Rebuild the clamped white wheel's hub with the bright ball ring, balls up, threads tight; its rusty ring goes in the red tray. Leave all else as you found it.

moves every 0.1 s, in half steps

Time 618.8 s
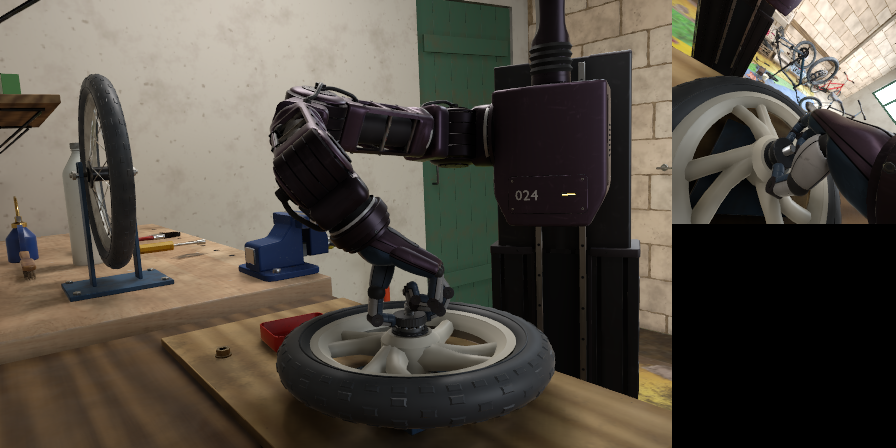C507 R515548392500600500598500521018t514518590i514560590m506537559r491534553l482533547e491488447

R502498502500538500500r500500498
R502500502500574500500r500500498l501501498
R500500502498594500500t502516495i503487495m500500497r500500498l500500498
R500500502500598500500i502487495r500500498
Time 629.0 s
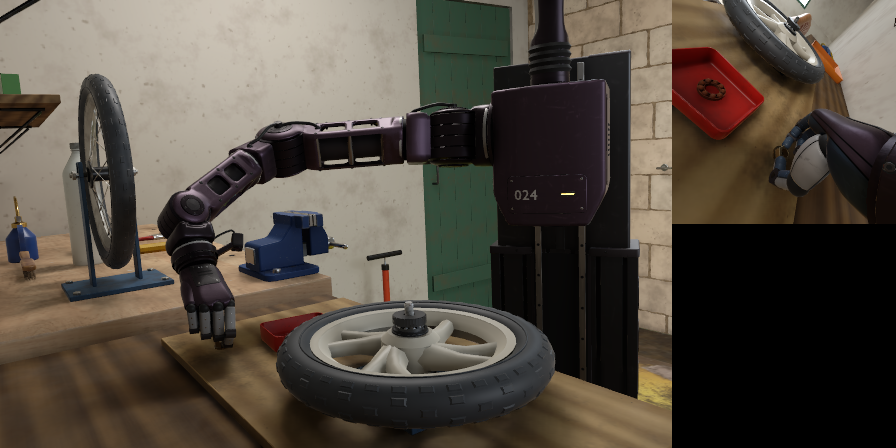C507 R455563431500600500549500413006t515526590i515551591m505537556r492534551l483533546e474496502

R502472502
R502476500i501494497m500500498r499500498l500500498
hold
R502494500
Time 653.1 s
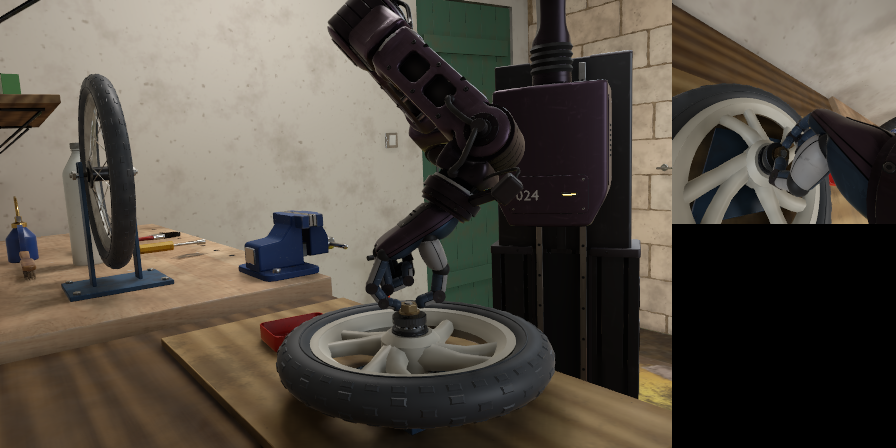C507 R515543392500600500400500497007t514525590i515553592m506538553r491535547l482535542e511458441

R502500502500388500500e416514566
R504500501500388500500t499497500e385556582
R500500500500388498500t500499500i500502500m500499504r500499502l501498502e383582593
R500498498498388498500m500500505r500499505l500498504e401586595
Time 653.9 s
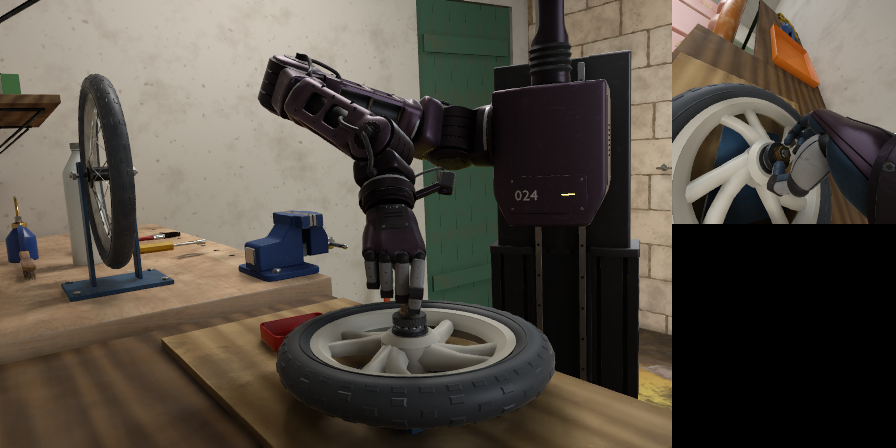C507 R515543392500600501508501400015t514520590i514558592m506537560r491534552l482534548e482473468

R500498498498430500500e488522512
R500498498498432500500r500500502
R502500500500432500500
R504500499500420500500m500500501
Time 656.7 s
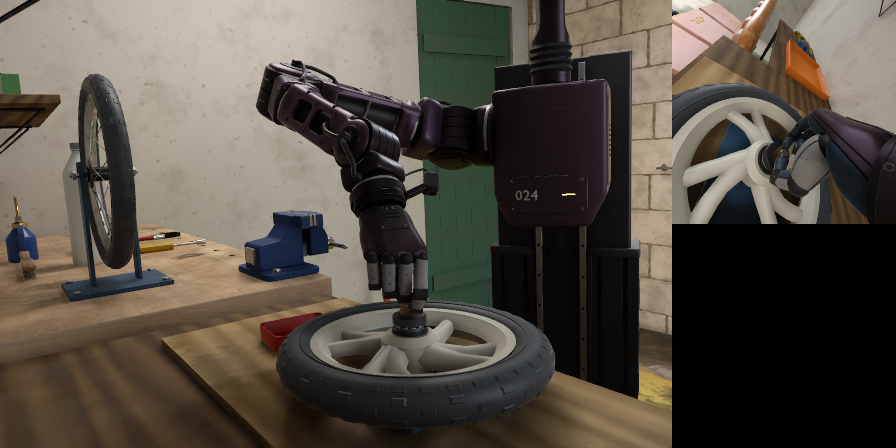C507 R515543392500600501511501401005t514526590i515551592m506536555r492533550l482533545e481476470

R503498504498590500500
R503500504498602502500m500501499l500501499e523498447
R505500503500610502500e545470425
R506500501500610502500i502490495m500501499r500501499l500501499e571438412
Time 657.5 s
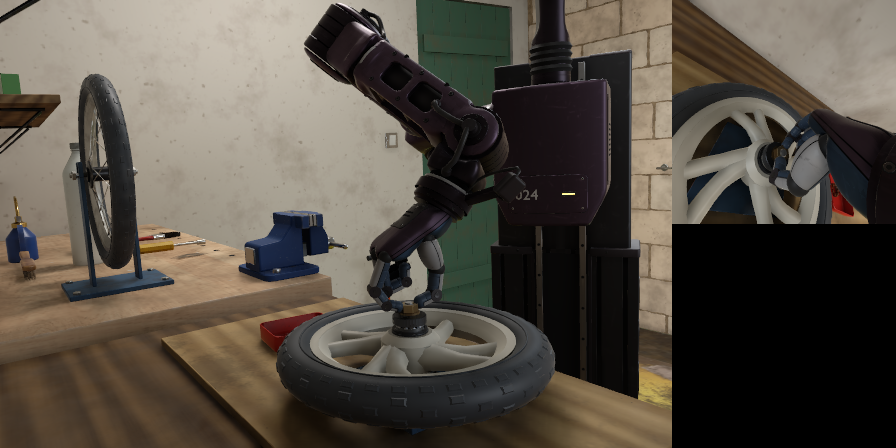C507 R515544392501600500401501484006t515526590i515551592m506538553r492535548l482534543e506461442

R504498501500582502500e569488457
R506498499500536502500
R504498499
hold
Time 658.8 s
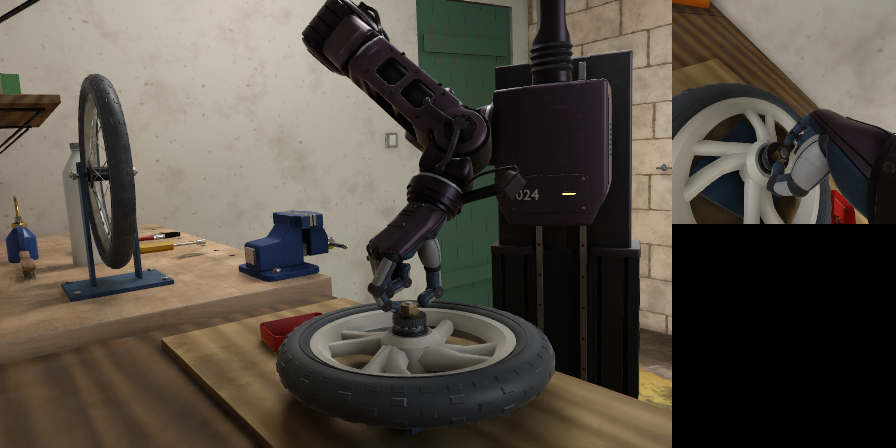C507 R515543392500600501420500441016t514519591i514559591m506537556r491536549l482534544e502459448

R502500500500388498500i500501500m500499506r500498505l500499503e387580592
R498498498500388498500i500499500m500500505r500499503l500500503e405576594
R498500498498392500500r500500503l500500502
R502500500498406500500r500500503
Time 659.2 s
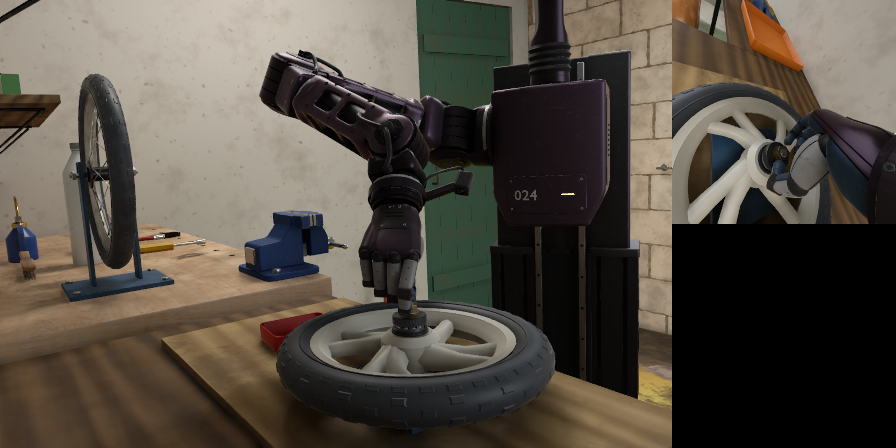C507 R515544392499600501487500401014t514521590i514558591m506536561r491534553l482533548e484472465

R504500499500422498500m500500501r500500502l501500501
R502500500500430498500l501500501
R500500498500434500500r500500501l501500501
R500498498498436500500l500500501
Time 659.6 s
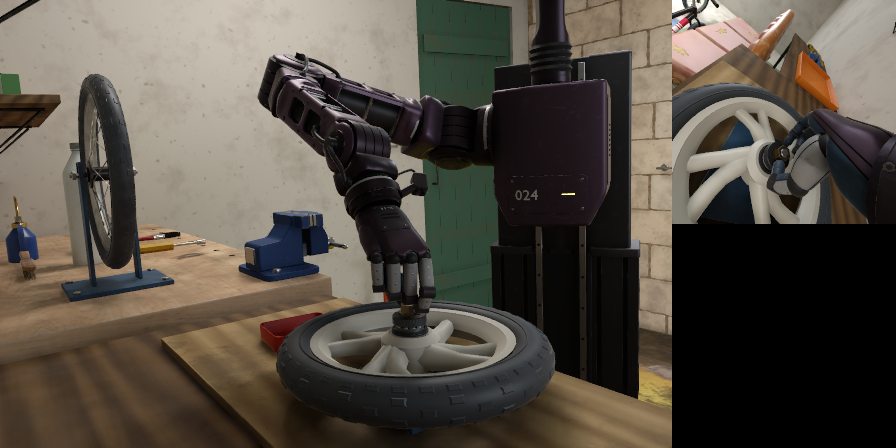C507 R515543392499600501537501407014t514521590i514558591m506536562r491534555l482533549e482473469

R502498498498434500500l500500501
R502500500500426500500l500500501
R504500501502408500500
R506500501500396500500
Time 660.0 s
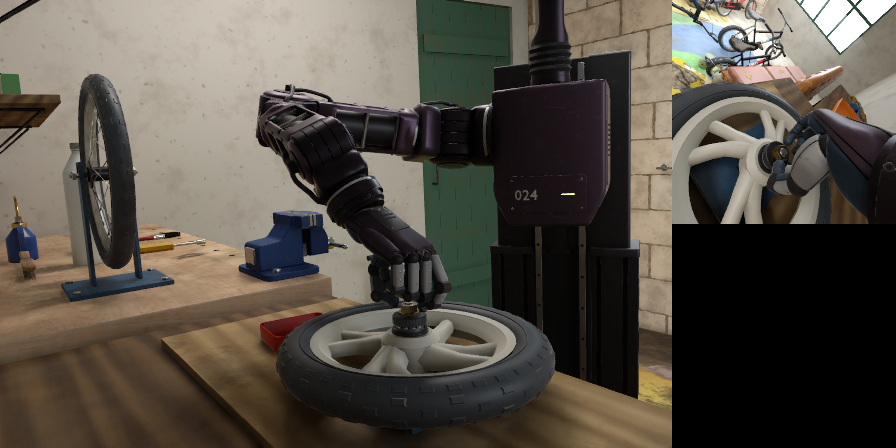C507 R515543392499600501577501436014t514521590i514558591m506536562r491534555l482533550e480485467

R506500499500390498500e528538432
R506498501500406498500
R506498501500446500500
R504500501500482502500
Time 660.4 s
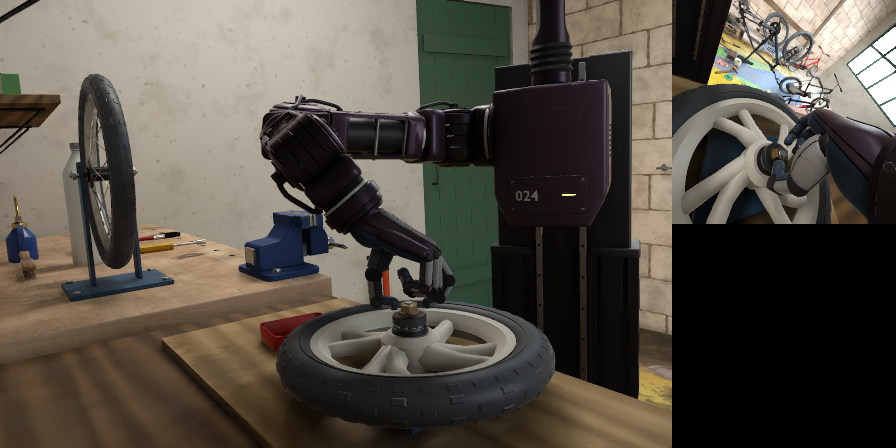C507 R516543391501600500600499494014t514521590i514558591m506536562r491534555l482533550e485491455

hold
hold
Rt500505500i500495500
R502498500500502502500
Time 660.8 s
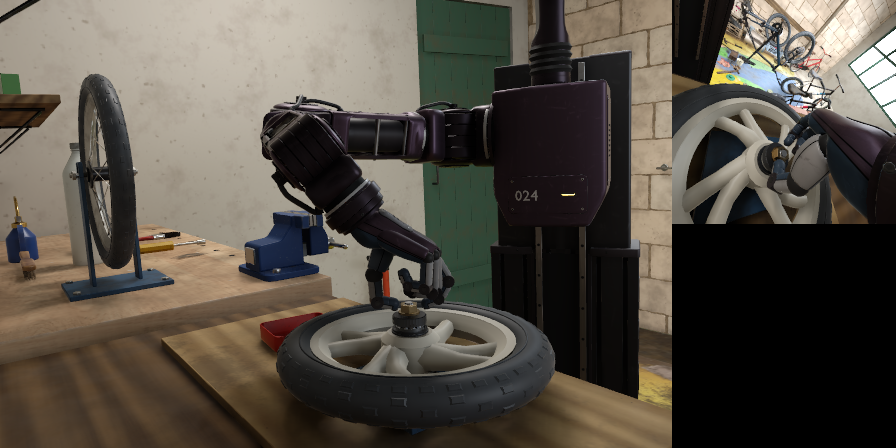C507 R516543391500600500600500495011t514523590i514556591m506536562r491534555l482533550e485491454

R502498502500504500500
R502498502500504500500t500499500i500495500
R502500502500504500500t500499499i500499499
R502500500498512500500t501502498i501497498m500500498r500500498l500500499
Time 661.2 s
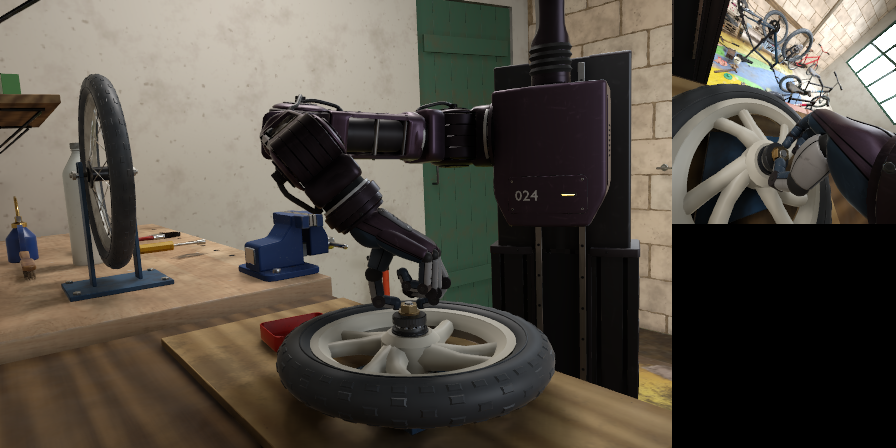C507 R516543391500600500600500491008t514524590i515552591m506536562r491534555l482533550e485491455

R502500500500548502500t501506498i501494497m500500497l501500498
R500498502500586502500t501506498r500500497e470476560
R500498502498604500500t501508498i501493498m500500497l501501498
R500500502498602500500i501492497m500500497r500500498l501500498e485446553
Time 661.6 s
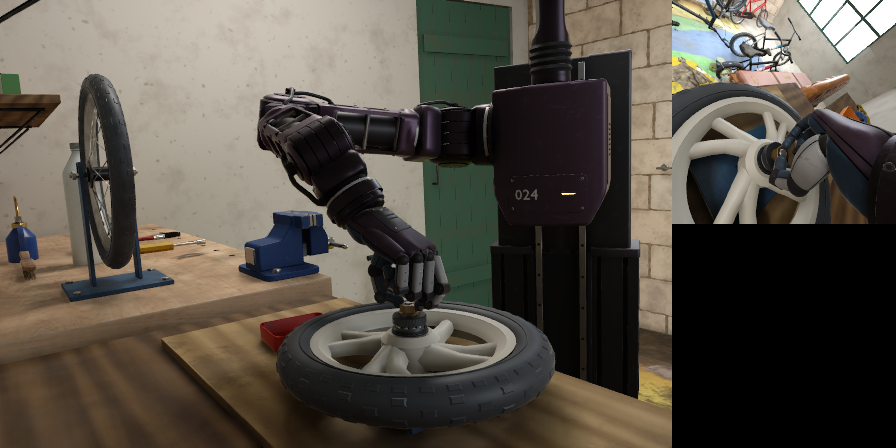C507 R515543391499600500582501443006t514525589i515551591m506536559r491534553l482533548e480487465

R500500502500588498500r500500498l500500498
R502500502500574498500m500500497r500500498l500500498
R503500504500566500500r500500498l500500498
R503502504500568500500m500500498r500500498e508470501
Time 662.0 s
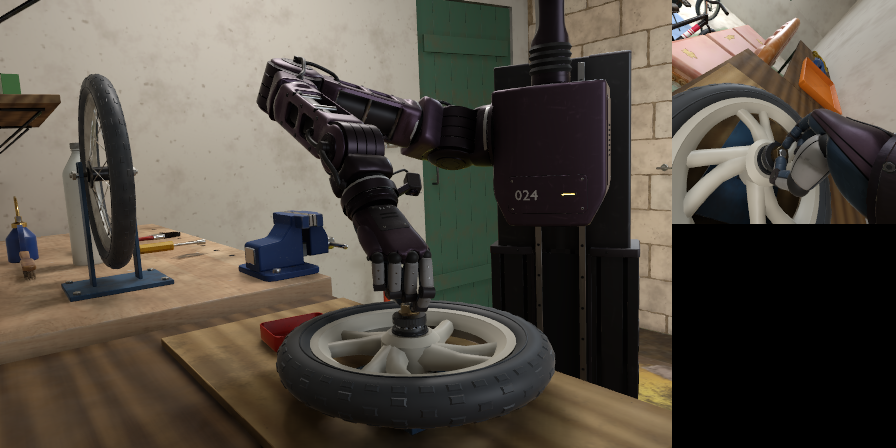C507 R515543391500600500538500407006t514526590i515551591m506537555r492534550l482533545e482474469

R505502503500574500500e494516501
R503502504500578500500m500501498r500501498l500501499e493534493
R500500502500588502500
R502500502500602502500
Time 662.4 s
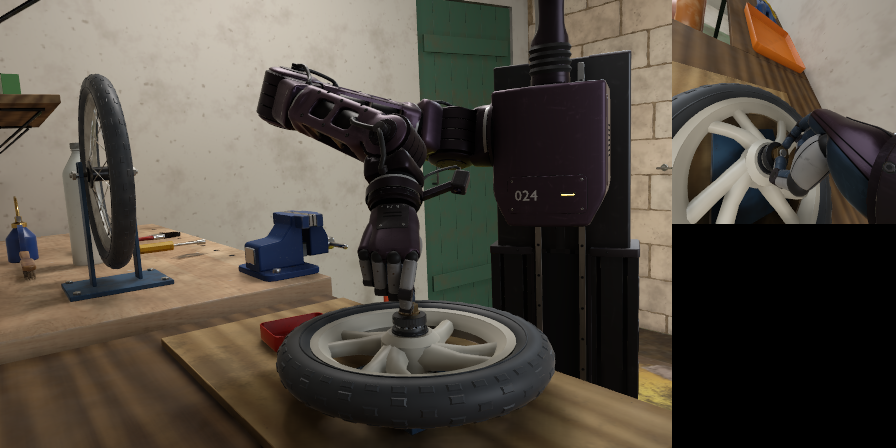C507 R515543392501600501472501404006t514526590i515552592m506537553r492535548l482534544e481477467

R504500501500608502500e540482428
R505502503500612502500i502491495r500501499l500501499e565450413
R505502503500612502500e591428410
R505502503500612502500e610426413
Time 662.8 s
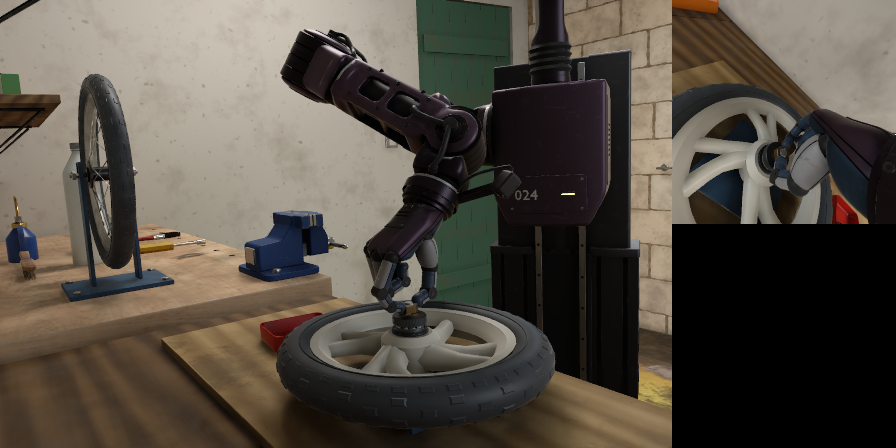C507 R515544392501600500411501454006t514526590i515552591m506538553r492536547l482535543e494468451

R504500501503612504500e612442423
R504500501503610504500e602468435
R504498501500584502500e571486457
R504498501500540500500
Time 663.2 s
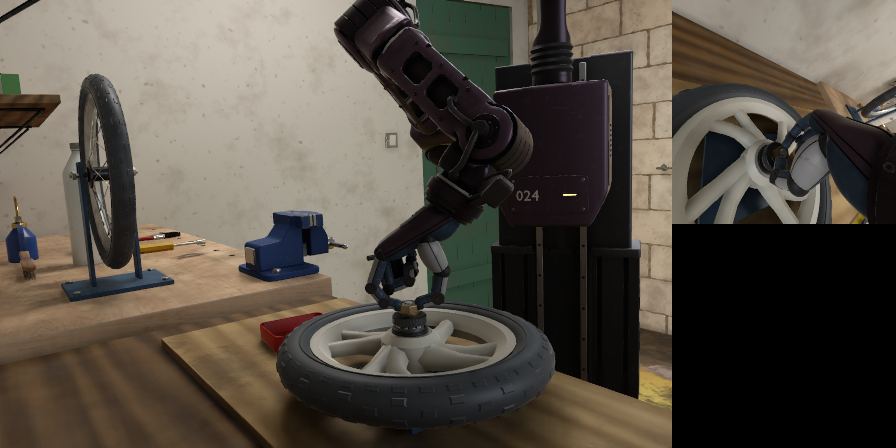C507 R515544392500600500401500516006t514526590i516551591m506538553r492536547l482535543e513460438

hold
hold
R504498499500498502500t501505498i501494497
R504500499500490502500t500501499i500498499
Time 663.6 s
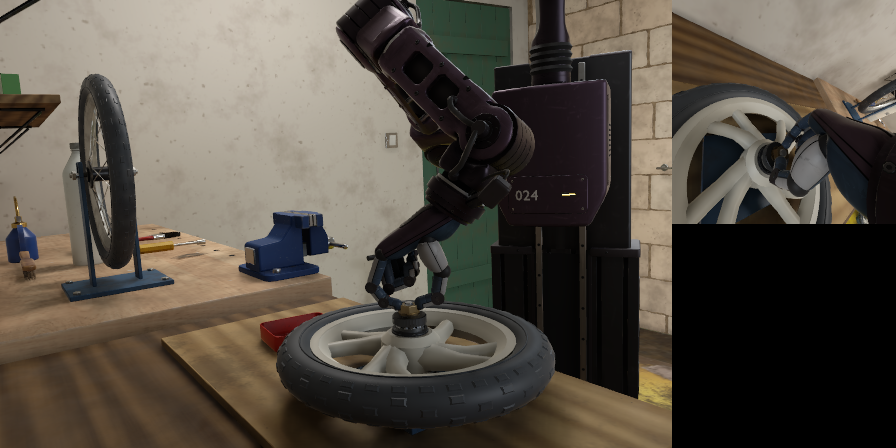C507 R515543392500600500402500520006t514526590i516551591m506538553r492536547l482535543e514460437

R502500500500452502500t500499500i500501500
R500500500500412500500t500496500i500503500
R500500500500394500500t499494501i500505500e437492554
R502498500500388500500e409520567
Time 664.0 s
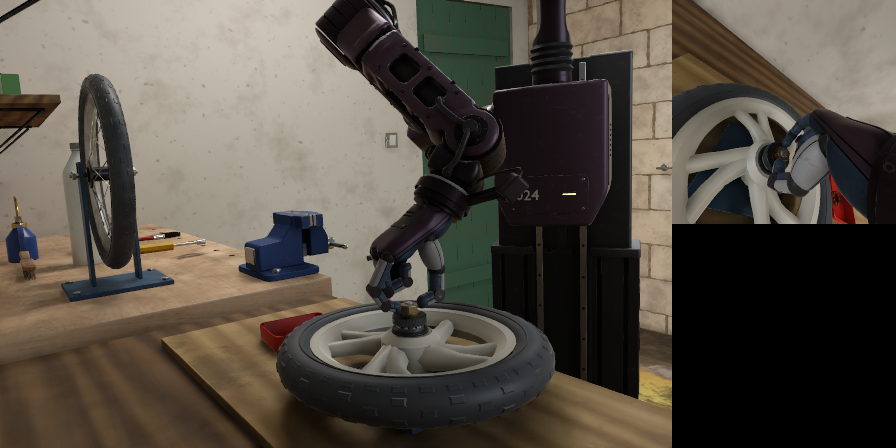C507 R515544392500600500409500458013t514521590i515556591m506538553r492536547l482535543e507458444

R502500500500388500500t499499500i499503500m500500501r500500501l500499501e389554581
R502500500500390498500m500499505r500498503l500500502e389580591
R500500500500390498500t500501500m500500505r500499505l500499503e409576592
R498498498498392500500t501500500m500500505r500499503l501498504
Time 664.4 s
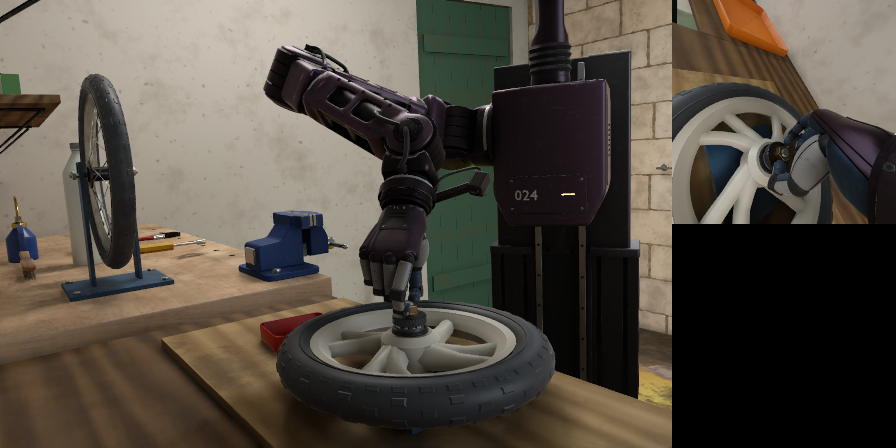C507 R515544392500600501468501405014t513521590i514558592m506537557r492534551l481534545e486471461

R502498498498406500500m500500505r500500502l501498504
R502498500500420500500r500500502l500500502
R502498500500430498500l500500502
R500498498498432498500r500500502e490518512
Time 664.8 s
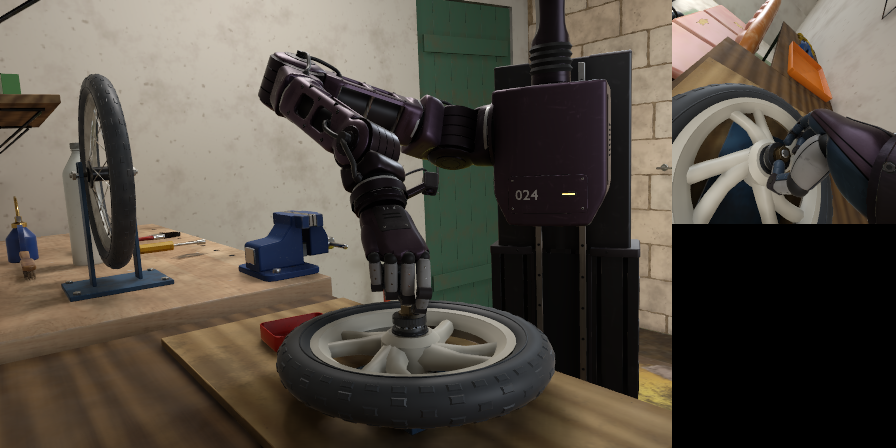C507 R515544392500600501526501404014t514521590i514558592m506537562r492534553l482533549e482472469

R500500498498432500500r500500502
R502500498500432500500m499500501l500500501
R504500499500424500500
R504500501500408500500r500500501
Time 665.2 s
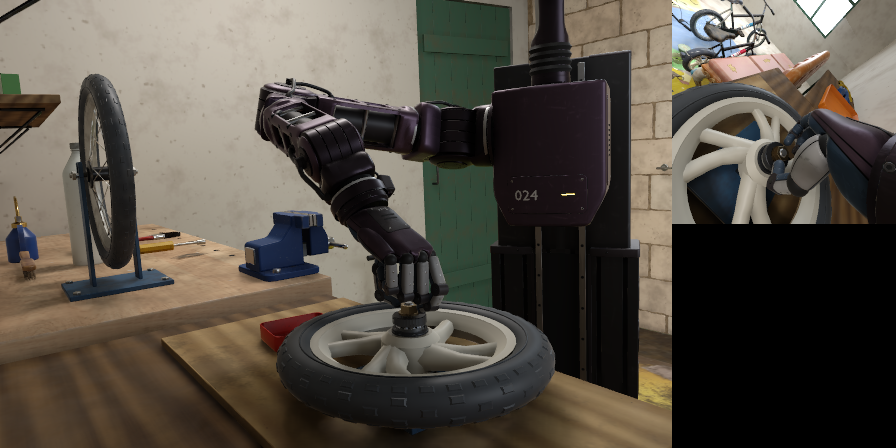C507 R515544391499600500572501431014t514521590i514558592m505537562r492534555l482533550e480483468

R504500501500394500500e515548448
R506500499500390500500
R508498499500408498500
R506498501500450500500
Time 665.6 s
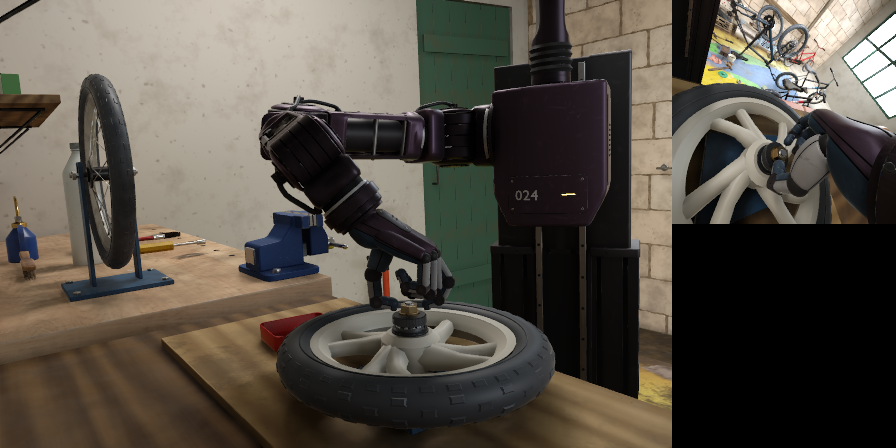C507 R516544391501600500600499492014t514521590i514558592m505537562r492534555l482533550e484491456

hold
hold
hold
R502500500500502500500t500505500i500495500
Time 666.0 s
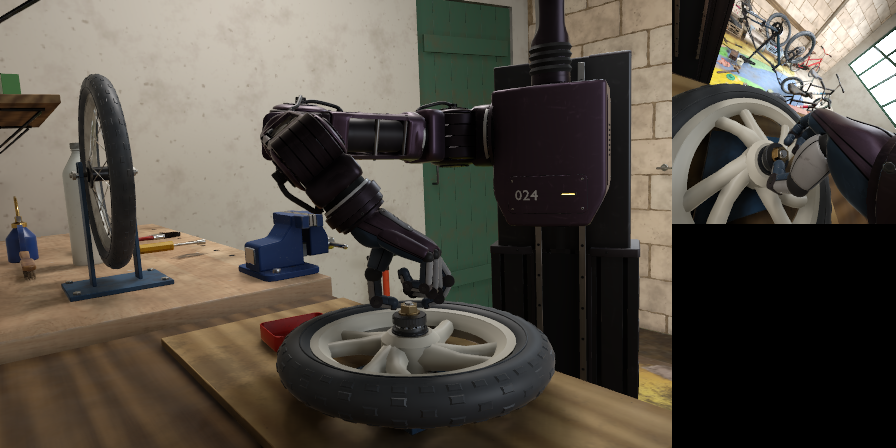C507 R516543391500600500600500495013t514521590i514558592m505537562r492534555l482533550e485492455

hold
R502500502500504500500i500495500
Rt500501500i500495500
R502498502500504502500t500499500i500498499
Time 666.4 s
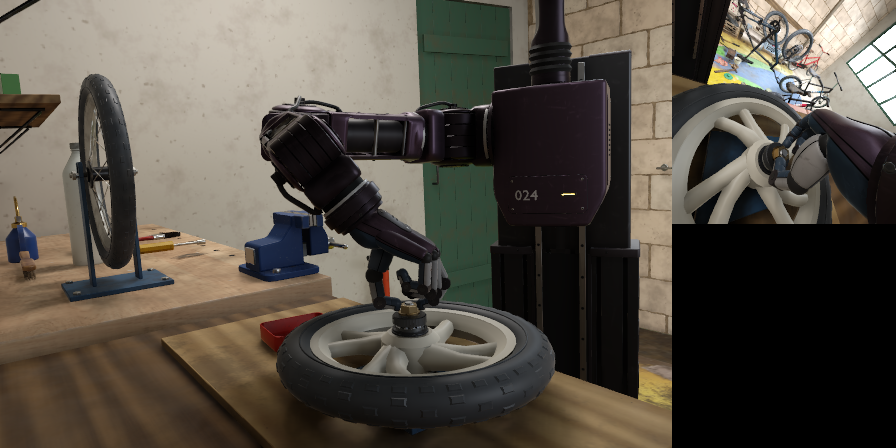C507 R515544392500600500600500492007t514525590i515552592m505537562r492534555l482533550e485492455

R504498499500510502500t501502498i501496497m500500498r500500498l501500498
R502500500500548500500t501506497i501494496m501500497e482486534
R500500500500586500500r500500497
R498498502498604500500t500508498i501493498m500500497l501500498
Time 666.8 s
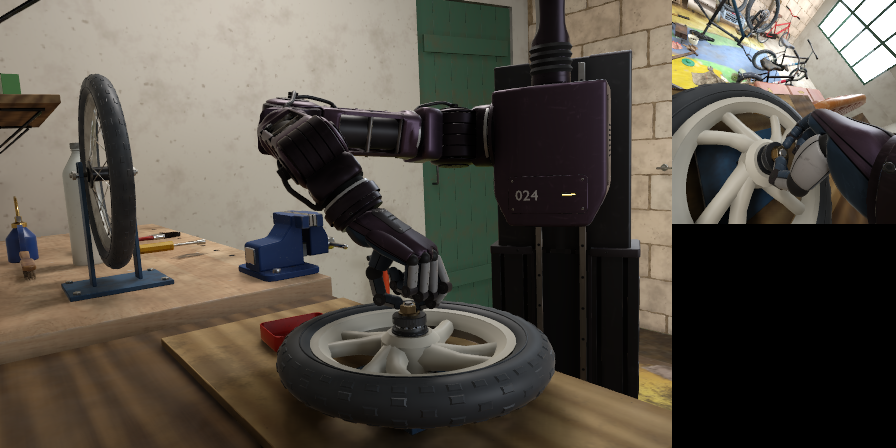C507 R515544391499600500588501452006t514525590i515551590m506537560r492534553l482533548e481489462

R500500502498604500500r500500498e485450552
R502500502500588500500m500500497r500500498l500500498
R502500502500576498500t501507497r500500498l500500498e511430514
R503502504500568500500m500500497r500500498e515440503
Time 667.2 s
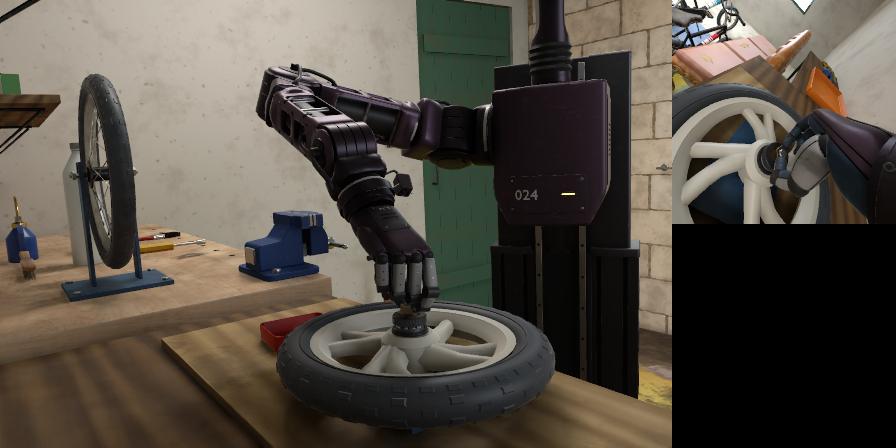C507 R515543391500600500542500409006t514526590i515551591m506537556r492534551l482533546e481477469

R503502504500568500500r500500498l500500498e507476503
R503502504500572500500e494520501
R503502504500578500500t502507497m500501498r500501498l500501499e493534493
R502500502500588500500
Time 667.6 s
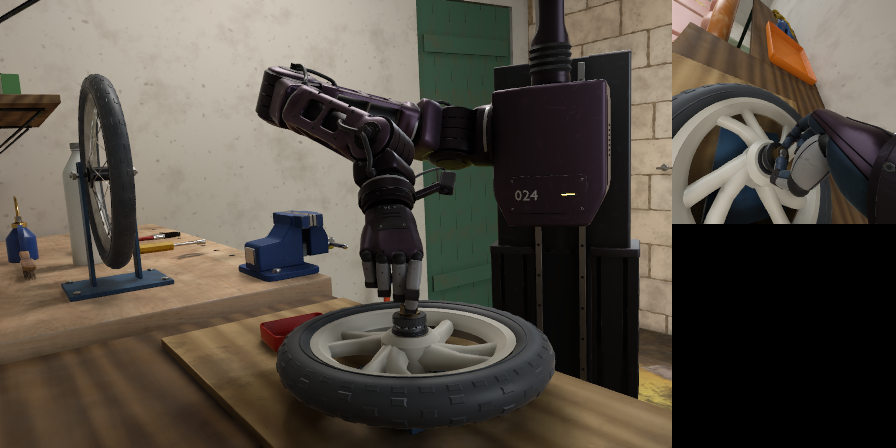C507 R515543392501600501490501401006t514526590i515552592m505537554r492534548l482534544e481477469

R502500502500602502500
R504500501500610502500e540482428
R505502503500610502500i502491496r499501499l500501499e566448415
R505502503500610502500e589428411
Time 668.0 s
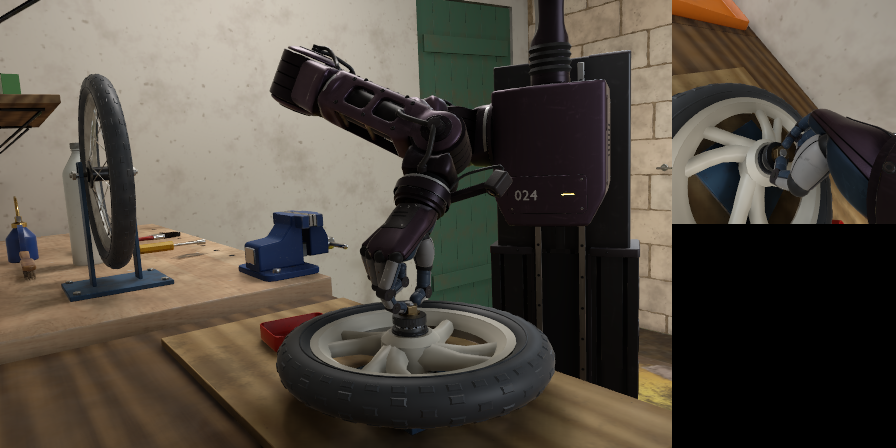C507 R515544392501600500422501437006t514526590i515552592m505538553r492535548l482535543e489473455

R505502503500610502500e606428414
R504500501500612502500e610444423
R504500501502612502500e600470433
R504500501502586502500
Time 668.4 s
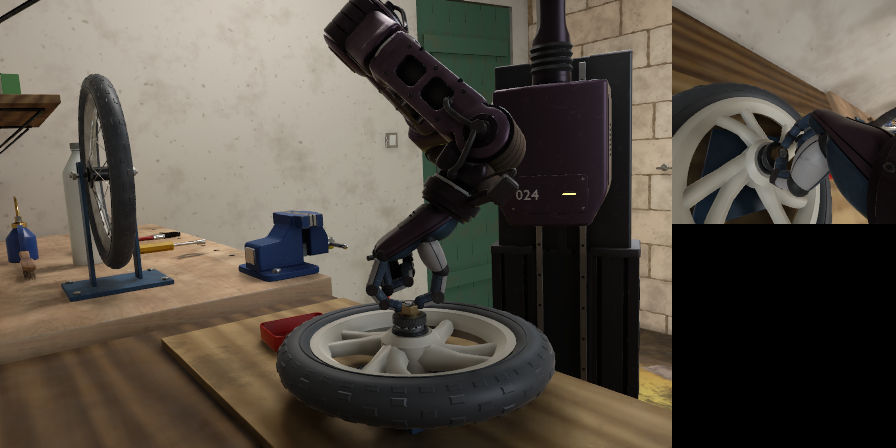C507 R515544392500600500401501511006t514526590i516551592m505538553r491535547l482535543e510461440

R504500499500540502500
hold
hold
Rt501505499i500494497e510492498
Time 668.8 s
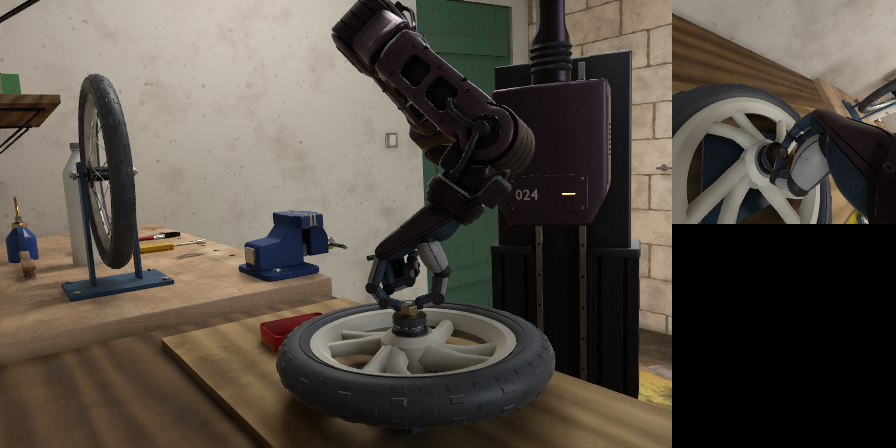C507 R515544392500600499402500521006t514526590i516551592m505538553r491535547l482535543e513462437

R504500499500490500500t500501499i500498499
R502500500500452500500t500499500i500501500e495480517
R500500500502412500500t500496501i501503500
R500498502502394502500t499494501i500506500e443490553
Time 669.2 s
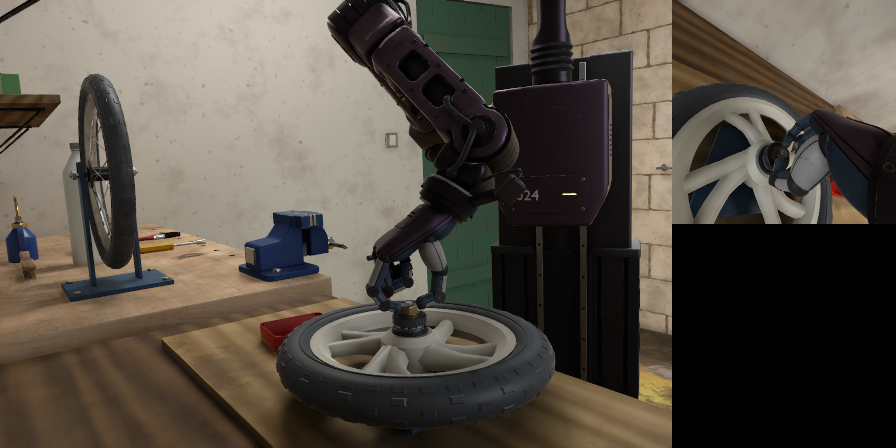C507 R515544392500600500403500478010t514523590i516554592m505538553r491535547l482535543e511458441

R502500502500388500500t499494500i499506499m500499504r500499504l500498502e407524568
R502500500500388498500t500498500m500500505r500499503l500498505e385558582
R502500498500388498500i499501500m500500505r500498504l500499503e385582592
R500498498498390500500m500500505r500499504l500500502e409572592
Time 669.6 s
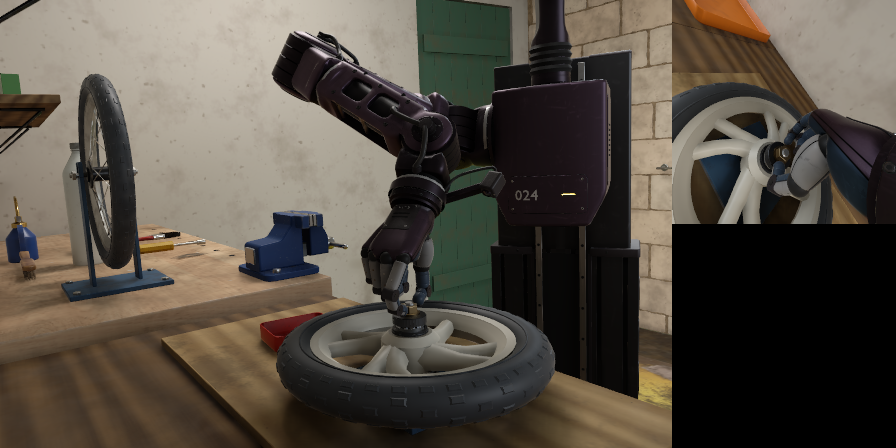C507 R515544392500600501442501418015t514520590i515559591m505537558r491534551l482533546e490467457

R500498498498394500500m500499504r500500504l501500501e439554578
R502498500498406498500
R502500500500418498500m500500502r500500502l500500501
R502498498500426498500l500500501
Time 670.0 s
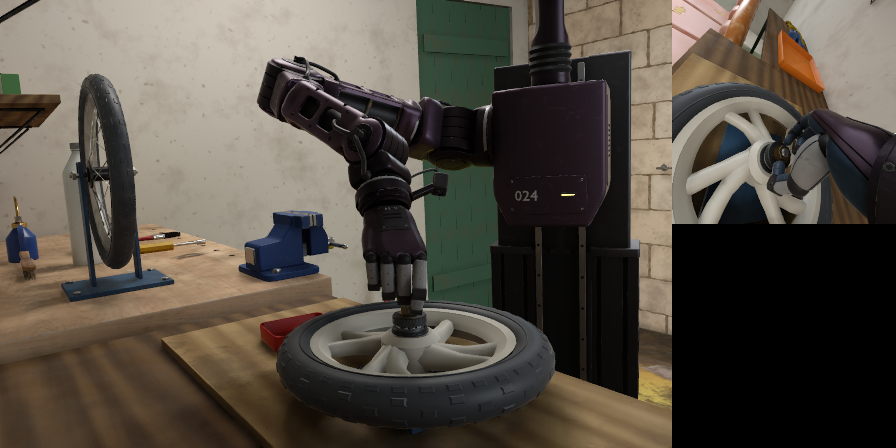C507 R515544392499600501509501400014t514520590i514558592m505536562r491534555l482533548e482474469

R501498496500430500500l500500501
R499498496498432500500l501500501
R502500500498430500500l500500501
R502500502500418500500l500500501
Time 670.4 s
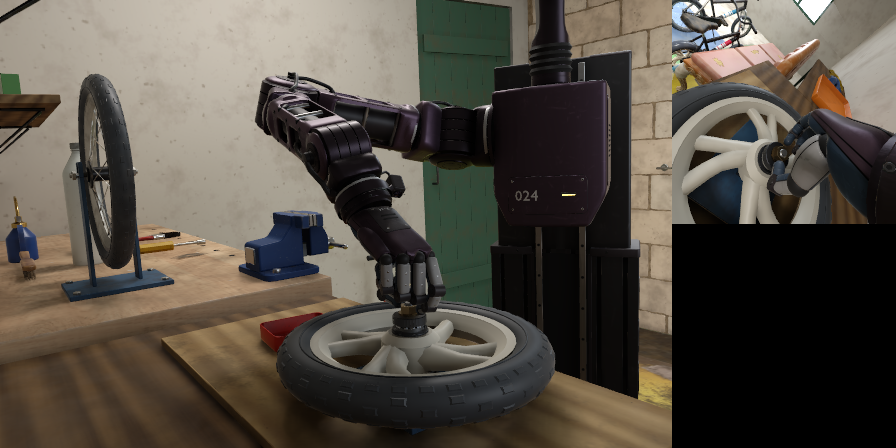C507 R515544391499600500556501417014t514520590i514558592m505537562r491533555l482533549e480480469

R504500501500404500500l500500501
R506500499500392498500
R506500499500390498500e532532429
R506498501500416500500
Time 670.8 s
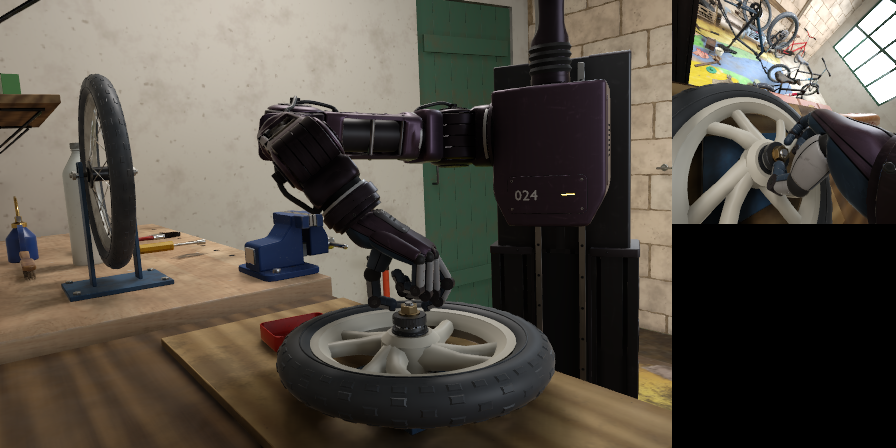C507 R515544391500600500597500478014t514520590i514558592m505537562r491533555l482533550e483491459

R504498501500460500500
hold
hold
Rt500501500i500498500
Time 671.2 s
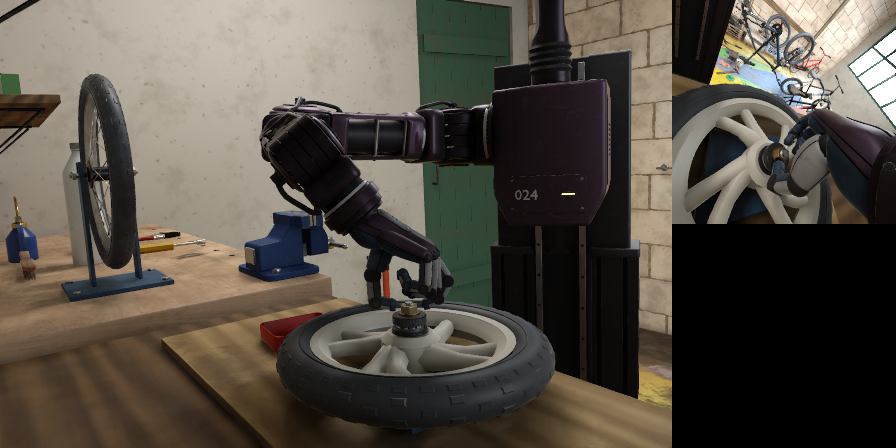C507 R515544392501600500600499495014t514520590i514558592m505537562r491533555l482533550e485492455

R504500499500502502500t501505500i501495500
Ri501495500
R502500500500504502500i501495500
Rt500498500i500495500
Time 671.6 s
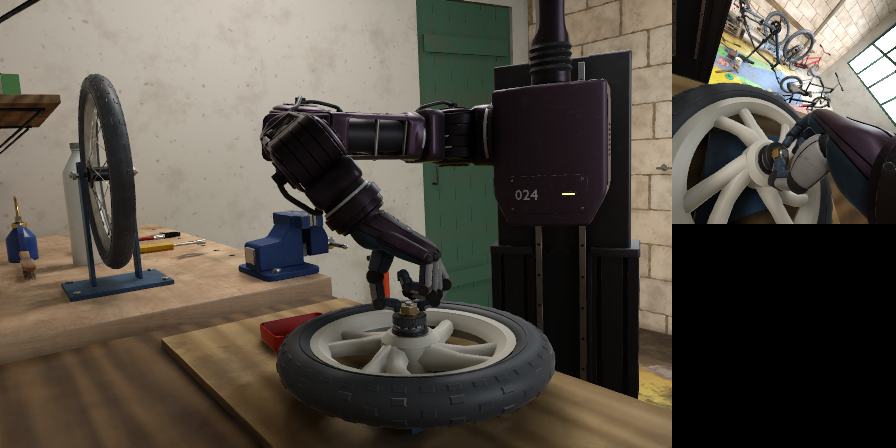C507 R515544391500600500600500493008t515524591i515552592m505537562r491533555l482533550e485492455

R502498502500504500500t500497500i500495500
R502498502498512500500t501508496i502490494m500500499r500500499l501500499
R500500500498548500500t502520490i504482487m500500497r500500498l501500498
R498500500500586500500t504527484i506477480r500500497e470478560
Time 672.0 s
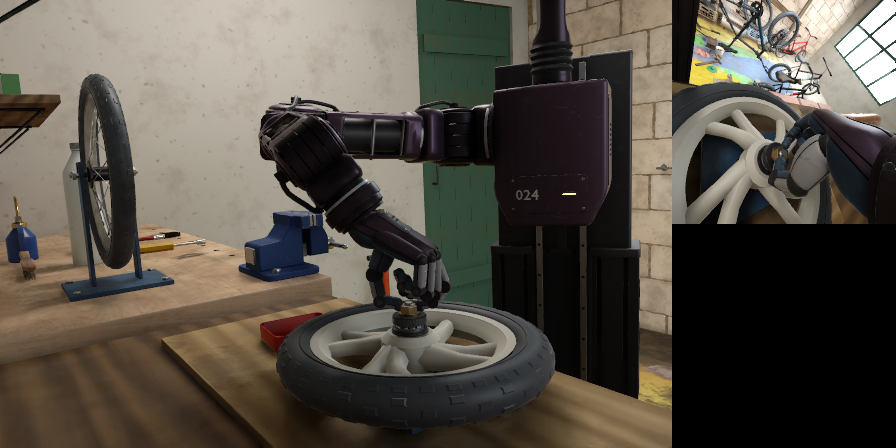C507 R516544391500600500595500469006t515525590i516550592m505537561r491533554l482533548e483491459

R498500502500602500500i505477480m500500497l501500498
R498500502500604500500t504527482i506475478m500500497r500500498l500500498
R500500502500592500500r500500498e498438533
R502500502500578498500m500500497r500500498l500500498
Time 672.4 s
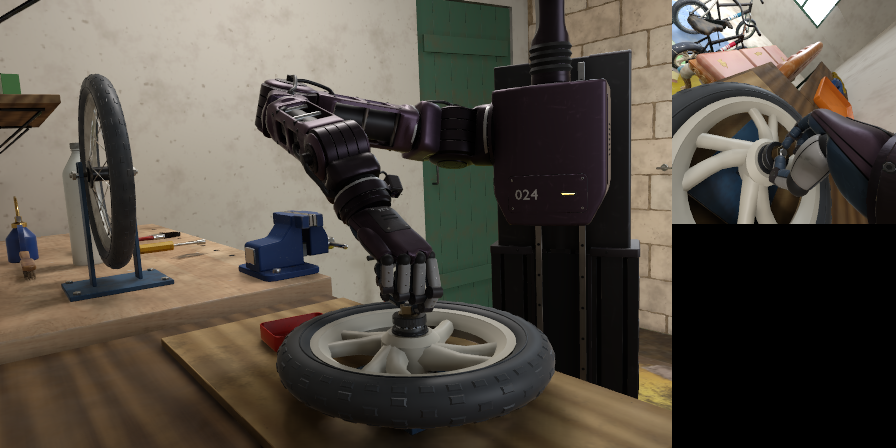C507 R515544391499600500553501415005t515526590i515551592m505537557r492533552l482533546e480481469

R502502502500570498500e513446504
R505502503500568500500m500500498r500500498l500501498e503486504
R505502503500574500500m500500498r500500498e492526501
R502502502500582500500
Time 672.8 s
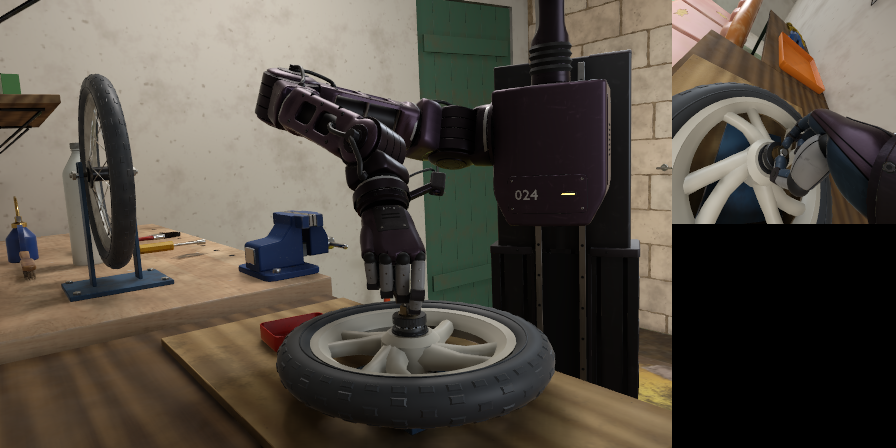C507 R515544392500600501503501400005t515527590i515552592m505537555r492533549l482534544e480477470

R502502502500594500500t504524483m500501498r500501498l500501499
R502502502500606502500e524502443
R504502501500610502500e547474422
R504502501500610502500i506474479r500501499e571440412
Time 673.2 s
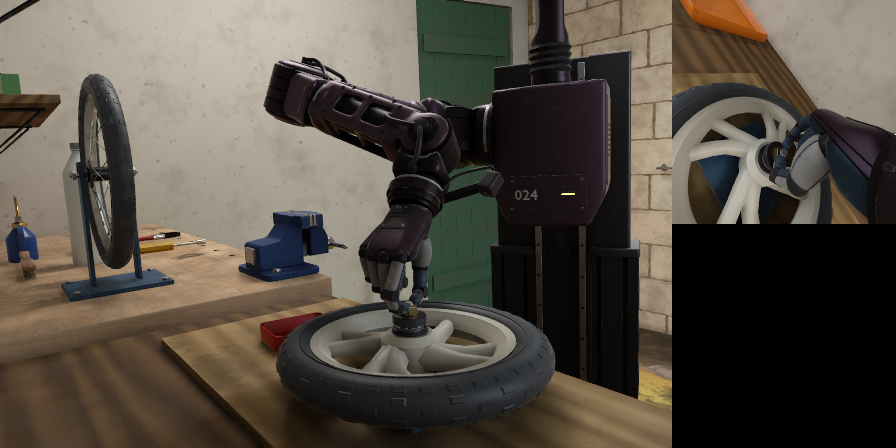C507 R515544392501600500433501425005t515527590i515552592m505538553r492534548l482535543e485476459

R504502501500594502500e577434423
R504500501500572502500t503523484r500501499l500500499e569448443
R502500502500560502500e559462457
R502500502500556502500e558468461
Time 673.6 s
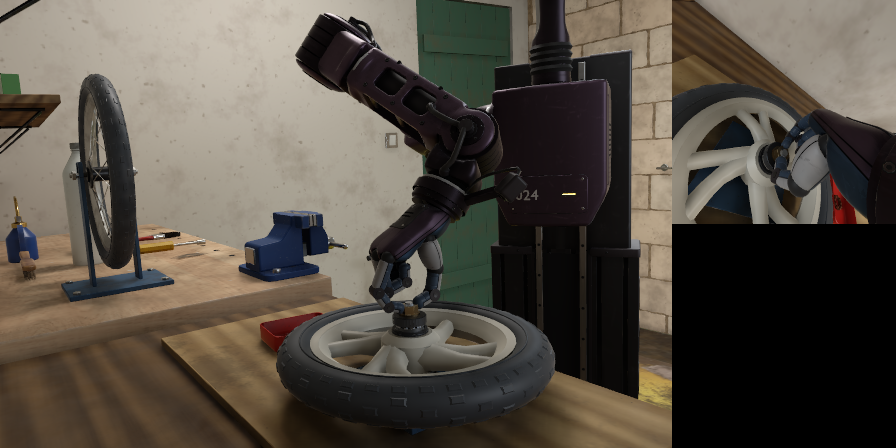C507 R515544392500600499405500469005t513527590i515551592m505538553r492535547l481535542e500465446

R504500501502554502500i505475480r500501500e560472463
R504500501502554500500e553480468
R505500503500554500500e548488471
R505500503500554500500i505475480e542496472
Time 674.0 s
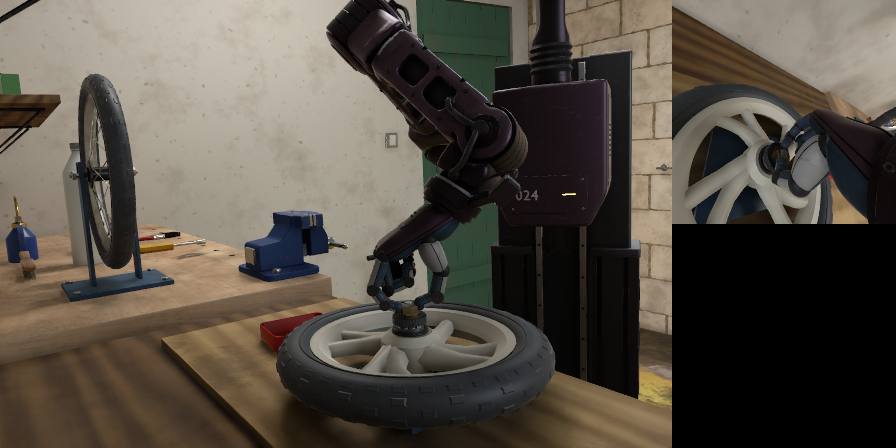C507 R515544392500600500400500508005t512527590i516552592m505538553r492536547l481535542e511460439

R505500503500554500500
R503500504500554500500t507522485i504475481e534506475
R505502505500538500500
Ri504477482
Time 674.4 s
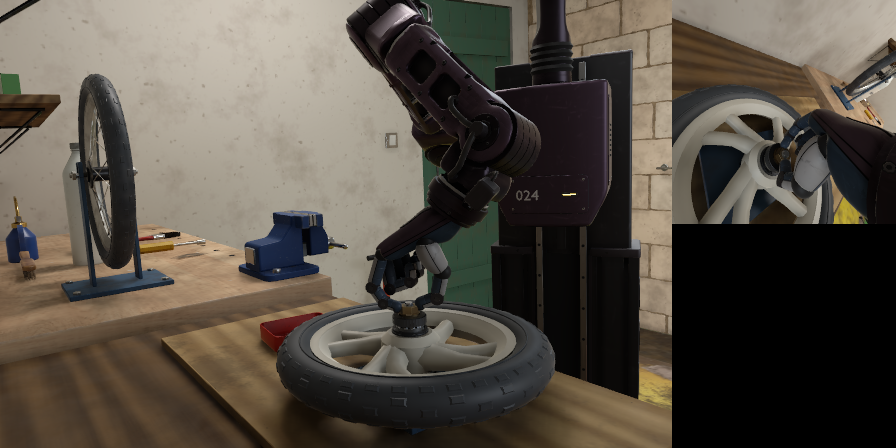C507 R515544392500600499408500539005t507527590i517552593m505538553r492536547l481535542e517461435

Rt512520486i504477483
Ri503478484
Rt511518489i503480486
R505502507502500500500t505508496i500491495
Rt500499500i500501500
R505500507502500500500t500497500i500503500
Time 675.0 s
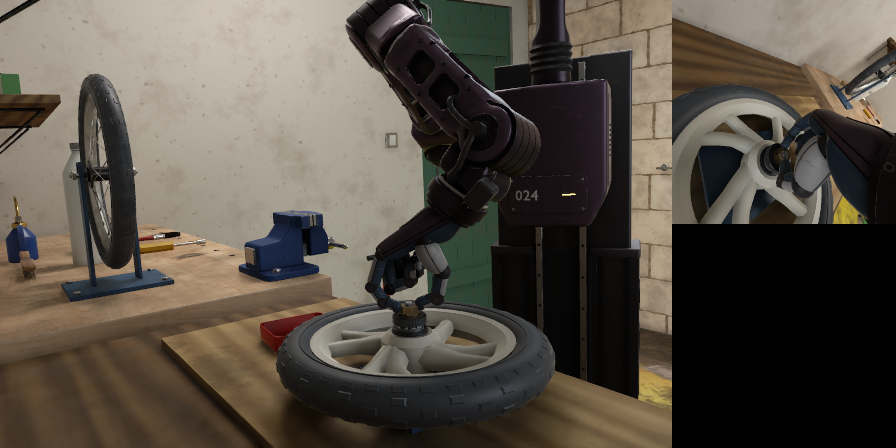C507 R515544392500600500408500539006t507526590i516552593m505538553r492536547l481535542e518461435

R505498505t500495500i501505500
R502492502t501487501i499514499m500499503r500500502l501499502
R502488500t502481504i497523504m500500505r500499503l501499504e507488503
R502480500t504482507i497518506m500500505r500498506l500499503e511480506
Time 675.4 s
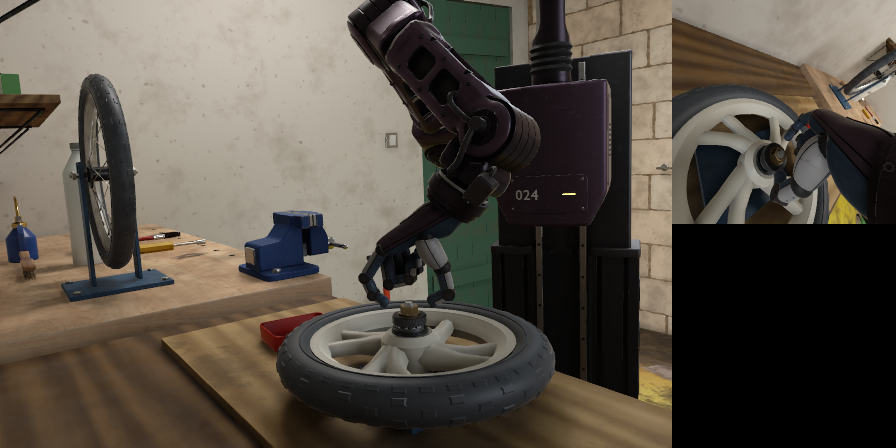C507 R515542392500600500408500538031t508511593i515571596m505537557r492535549l482534545e518460435

R502470502500498500500t504489505m500500505l500499505e512476510
R502458502500486502500t503495503m500499504r500500503l500499503
R502450502500472502500i499499500m500499504r500500502l501500503
R505438505500464500500r500500502
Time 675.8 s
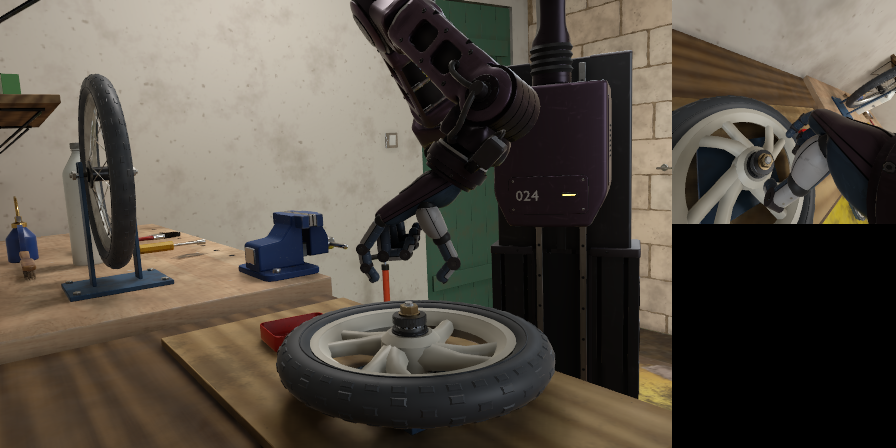C507 R515533393500600500403500525041t512503597i513576598m505536562r492534554l482533549e519454439

R508428513500462500500t501500500
R518430531500462500500l500500501
R530438552500462500500r500500501
R536454563500464500500e498444569
